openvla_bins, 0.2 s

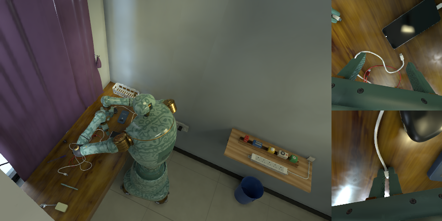R -523 73 2193, -9 77 64, 98 -3 18, 10. L -494 158 2013, 0 55 84, 47 74 -48, 85. Base. Camera 2120, 12 -59 -80

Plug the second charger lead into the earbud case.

128 128 128 128 128 128 12 128 128 128 128 128 128 198 128 128 128
